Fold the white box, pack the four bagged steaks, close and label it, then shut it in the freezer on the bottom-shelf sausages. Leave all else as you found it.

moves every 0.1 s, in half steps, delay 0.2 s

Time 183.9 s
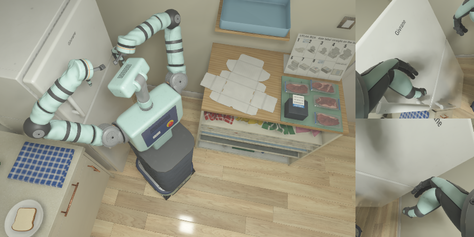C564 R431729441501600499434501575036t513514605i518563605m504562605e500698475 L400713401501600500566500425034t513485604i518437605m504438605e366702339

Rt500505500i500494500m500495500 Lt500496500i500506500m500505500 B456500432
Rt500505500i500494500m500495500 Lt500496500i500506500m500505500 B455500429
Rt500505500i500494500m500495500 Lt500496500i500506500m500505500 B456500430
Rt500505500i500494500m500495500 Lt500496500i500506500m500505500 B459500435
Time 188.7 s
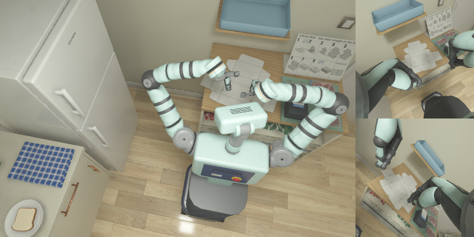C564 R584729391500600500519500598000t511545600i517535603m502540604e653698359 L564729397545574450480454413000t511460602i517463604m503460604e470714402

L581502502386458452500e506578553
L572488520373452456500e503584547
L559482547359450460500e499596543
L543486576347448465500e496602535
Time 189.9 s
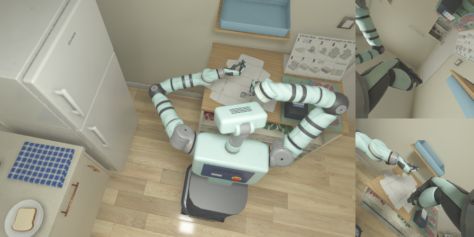C564 R584729391500600500519500598000t511545600i517535603m502540604e653698359 L582752456554498584420529553000t511459602i517463604m503460604e470773418

L466640534382462485500e510570484
L472626510397468487500e511564482
L478610493411472491500e511556482
L483590483427478494500e513546484
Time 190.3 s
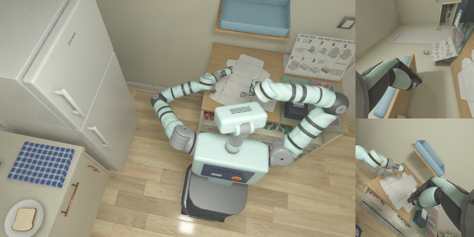C564 R584729391500600500519500598000t511545600i517535603m502540604e653698359 L574786465536565567421560484000t511459602i517463604m503460604e471789414

L486570480439482496500e510536487
L489554481453486498500e508526488
L493536482467492499500e506518492
L497518487482496500500
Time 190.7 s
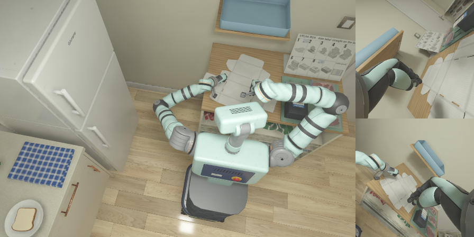C564 R584729391500600500519500598000t511545600i517535603m502540604e653698359 L571804461533588534429547447000t511459602i517463604m503460604e473798411

hold
L500498497
hold
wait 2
R499500498498500501500
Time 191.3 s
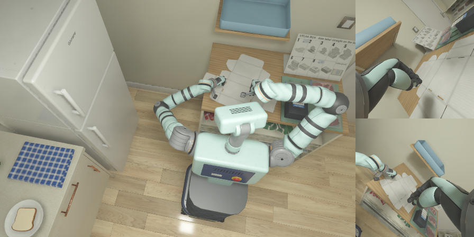C564 R584729391500600500519500598000t511545600i517535603m502540604e653698359 L570807459533591527430542442000t511459602i517463604m503460604e473799410

R494504500497500505500
R486512502495498512500e506510513
R477520504491496521500e508516519
R470528505485498529500e512524527
R462532501479500537500e514532532
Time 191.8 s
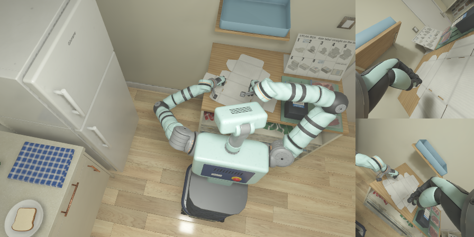C564 R582731392493600496518505598000t511545600i517535603m502540604e654700362 L570807459532591527430542442000t511459602i517463604m503460604e473799410

R453534498472500545500e515540537
R444532493464504554500e519548541
R437524485456510563500e523556543
R435512479445516571500e528564542
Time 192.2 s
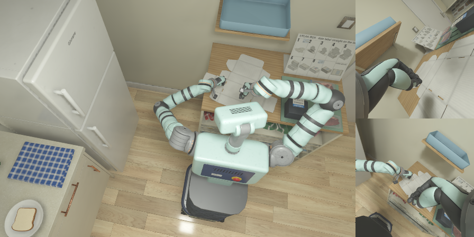C564 R571739391465591478513528595000t511545600i517535603m502540604e657708370 L570807459532591527430542442000t511459602i517463604m503460604e473799410

R435496479430524578500e529574541
R442476484416530584500e531586539
R454456495404534584500e534592534
R473438515388538584500e535596526
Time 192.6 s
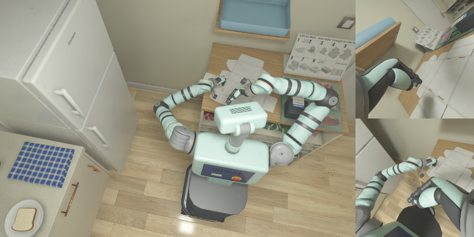C564 R555739387421542454498572569000t511546600i517535603m502540604e662723379 L570807459532591527430542442000t511459602i517463604m503460604e473799410

R497430539375542585500
R523436570367542584500
R550452599360538585500
R575478620357536585500
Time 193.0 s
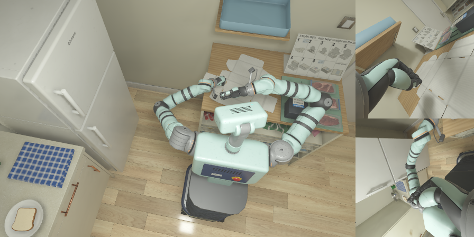C564 R550723394412455486455589498000t511546600i517535603m502540604e669744383 L570807459532591527430542442000t511459602i517463604m503460604e473799410

R596514631355534586500
R611554631358534586500e521616475
R619592619364534587500e516608466
R620622598374536586500e515600459
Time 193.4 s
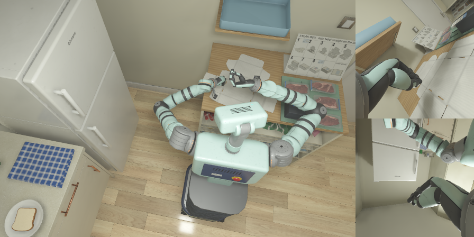C564 R569721424457445571412511455000t511546600i517535603m502540604e675768380 L570807459532591527430542442000t511459602i517463604m503460604e473799410

R616644572384540583500e511590454
R608656544394542576500e508580451
R599658518406544569500e506572448
R590654495417546560500e503562448
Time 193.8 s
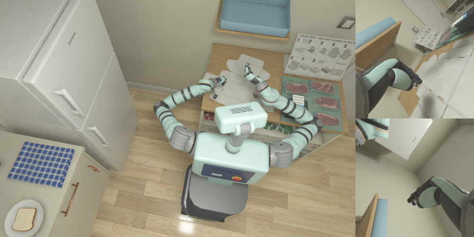C564 R596752446495518598426434508000t511546600i517535603m502540604e678787369 L570807459532591527430542442000t511459602i517463604m503460604e473799410

R576638475428544551500e501552452
R562622465437542543500e499544456
R551604462448538534500e497534463
R540582461458532525500e498526470
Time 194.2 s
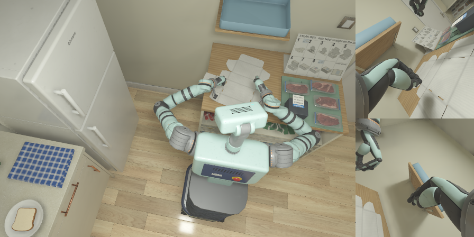C564 R615787443502571570469434568000t511546600i517535603m502540604e679799357 L570807459532591527430542442000t511459602i517463604m503460604e473799410

R530562464467524517500e498522476
R522542473478518511500e497514484
R511524482487512506500
R504508492
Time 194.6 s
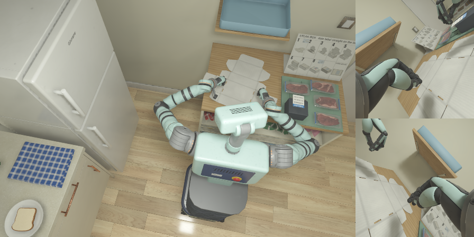C564 R623805435500589546496454589000t511546600i517535603m502540604e679804351 L570807459532591527430542442000t511459602i517463604m503460604e473799410

R500498497497502500500
hold
hold
hold
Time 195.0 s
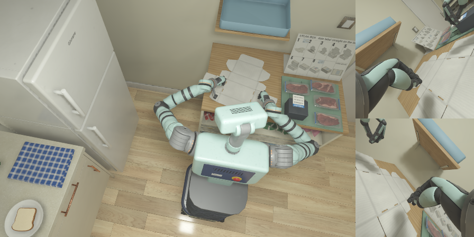C564 R625807434500591542501458591000t511546600i517535603m502540604e679804351 L570807459532591527430542442000t511459602i517463604m503460604e473799410

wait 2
R499496496
hold
R499496498
hold
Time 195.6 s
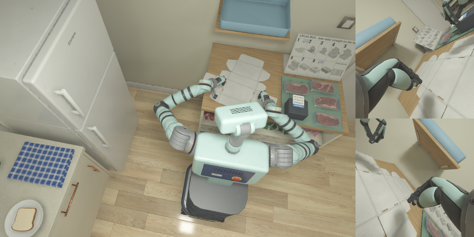C564 R625807433500591542501458591000t511546600i517535603m502540604e679804351 L570807459532591527430542442000t511459602i517463604m503460604e473799410

hold
R514510514498504501500 L501510523498494501500
R531526534496510501500 L503524550495488504500
R544538549493516501500 L505538571494486505500
R553546560491520502500 L506546584494482505500
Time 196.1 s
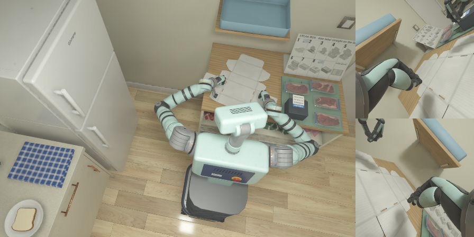C564 R628810437501591540504460591000t511546600i517535603m502540604e679805351 L571810465530592527432540439000t511459602i517463604m503460604e476799411

R559548563491520502500 L504548591494480505500
R557548561491520502500 L505550593494480508500
R557548561493520501500 L505548593494480508500
R557548561493520501500 L505548590495480507500
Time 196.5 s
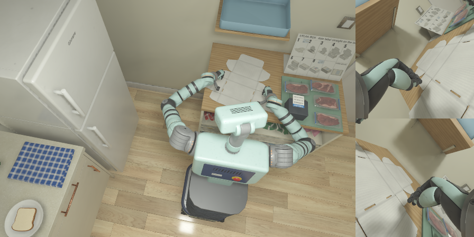C564 R641821451505594533519467592000t511546600i517535603m502540604e675806356 L572821485522594525439533428000t511459602i517463604m503460604e487799416

R555546558492520499500 L504546585495482507500
R547546552493518501500e477494541 L502546577497484505500
R530544532496512501500 L500544547498488504500
R512540511 L499538517
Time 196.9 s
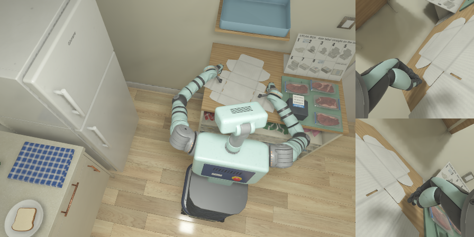C564 R653833465508596525532473591000t511546600i517535603m502540604e670806364 L572833504515596522448526419000t511459602i517463604m503460604e505794420

R498532494 L493532495503496500500
R487522485 L487524482
R473510478500498500500 L473512468500496500500
R464500476500496500500 L461502457500494500500
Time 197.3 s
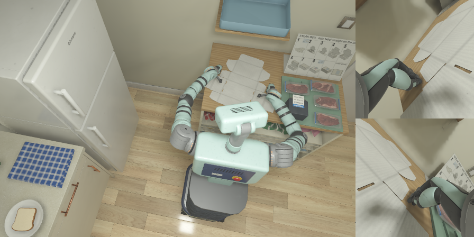C564 R653841465509597524534474590000t511546600i517535603m502540604e668809363 L571841505513597522451526417000t511459602i517463604m503460604e508796418

R459500477500494500500i497481488m502489494 L451498452500492500500t506475485i497519488m501511494
R458498478500492500500 L449498452500492500500t505480489i497516491m501509496
R458498478500490500500i497481487 L447498453500492500500t504484492i498513493m501507497
R458500478500490500500t503509496i499492496m501495497 L449500452497492500500t503497499i499503499m500501499
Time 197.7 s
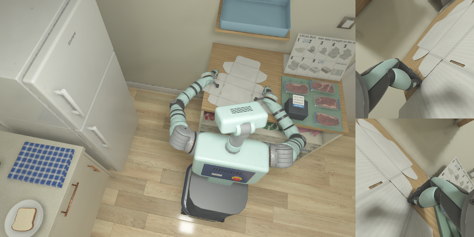C564 R645841460508596525530474592000t512546600i517535603m503540605e668812360 L562841495512596524455527415000t511460602i518463604m503460604e493804413

R458498478500492500500t505522485i496481487m501488493 L450500453497492500500t504486494i498512494m501506497
R458498478500492500500 L448500455498492501500t502493497i499506497m499502498
R458498478500492500500t504513493i499491495m500493495e497506500 L447502453498492501500t503488495i499508496m500505497
R458498478500492500500t506522485i497482488m501489493 L449500452500492500500t504484492i498514493m500508496e447512469
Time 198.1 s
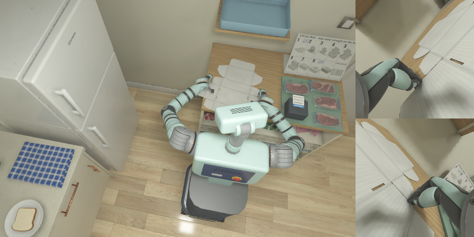C564 R636841455506596526524473593000t512546600i517534602m503539605e666814358 L551841485511597524461526412000t511461603i518462604m504459605e480809406

R459498480498492501500 L450498453500492500500t503486494i497512494m500507497
R459498480498492501500m502490494 L451498455498492501500t503488494i496510495m500507497
R459498480500490500500 L451500455498492501500t502491496i498508496m499505497
R461498478500490500500 L451500455500492500500t503494497i499506497m501504498
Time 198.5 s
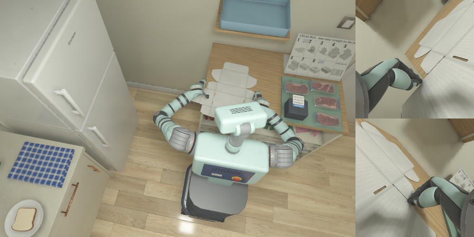C564 R627841451504597526518474595000t512546600i517534602m504539604e665816358 L540841475509596525466526410000t511460603i518463604m503460605e469812398

R462498480500492500500 L453498456500492500500t502499500i499503499m500502499
R466498482500494500500 L456496461498494501500t502501501i499498501m500500499
R481490490500496500500 L471488478498496501500t502499500i498499500
R493478498 L488478495t502500500i499500500
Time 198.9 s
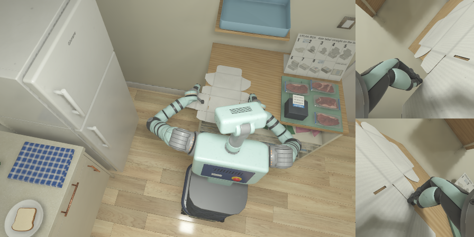C564 R619841447503596526512474596000t512546600i517534602m504539604e663818357 L530841466508596525472526408000t511461603i519462604m503460605e460813389

R500464503500498500500t503510495i499493496m500495497 L498466501t502498499i499502499m500502499
R501458502 L500460500t503494497i499506497m501504498
R502472499t503509496m501496497 L499470498t503493497
R500488497t506522486i498484490m502491494 Lt503492497i499506497
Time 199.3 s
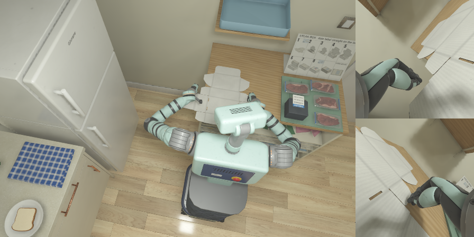C564 R618835447503596526511474596000t511546600i517535603m503539604e663817359 L528835465507597525472526407000t511460602i517461604m503459605e458811390

Rt506522485 Lt503491496i499507497m500505497
L502498499t504490496
Rt506520486 L503498497t504489495i499508496m500506497
R495494497499492498500t503504498i500499500m501503500 L505494490500508500500t504488495i499509496
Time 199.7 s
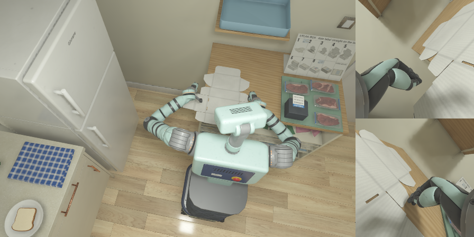C564 R618834447503596526511474596000t511548599i517534602m503540604e663817359 L528834465507597525472526407000t510459602i517462604m503459605e458810391

R486492496496482498500t501470508i503529506m498527504 L506492482498518501500t504487494
R479488494496474498500t499449506i502548503m499546502e519474513 L508490472497526503500i500510495m502507497
R474486494495468497500t500449505i501547500m498545501 L510488468495532504500t503495498i499504498m501504498
R472486495495466497500t502459498i499531498m502529498 L511488467494534502500t503494497i499504498m501504498
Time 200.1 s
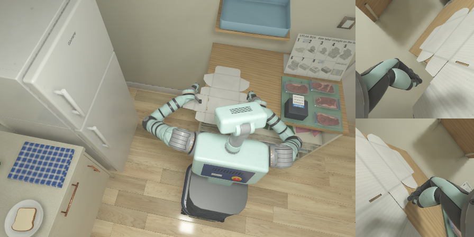C564 R615833446501597524499476597013t511531605i520554608m502559608e666814361 L529833462509597523461524411000t511459602i518463604m503459605e455807390

R472488495495466497500i498517496m502513497 L513488468494534502500t505484491i498511494m501508495
R472486492495466497500 L513488468495534504500t505483491i498512494
R472484492495466497500 L513488466497534503500t505482491
R471486493495466497500 L513488466494534502500t504484492i498511495m500508496
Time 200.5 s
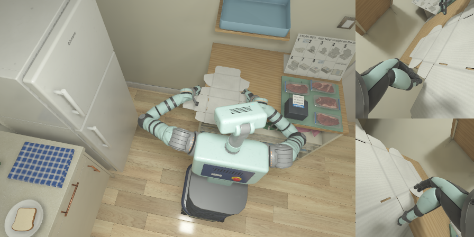C564 R609830445499598520473480594081t513491604i518588605m503589605e669808364 L532831455511598517439520423000t511459602i518463604m504458605e450800392

R471486493493466498500 L513488466494534502500t504483491i498511494
R472486495493466498500 L513488466494536502500t504485492i498510494
R472486495495466497500 L511490464494534502500
R471486493495466497500 L504500449499528498500t504483491i498511494
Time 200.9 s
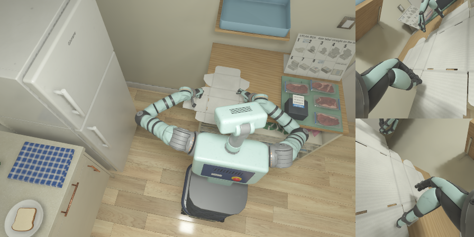C564 R602828444497599515449486584081t513490603i518589604m503590605e670802369 L535829447512599510420516442000t511459602i517463603m505458605e447794393

R472486492495466497500 L497512432500522494500t505477486i498515491m500511494
R469484492495466497500 L490520417502516490500t505476485
R469484492495466497500 L486528409505512488500i497516490m500511493
R471486493495466497500 L486530407504512486500t506476484i498516490
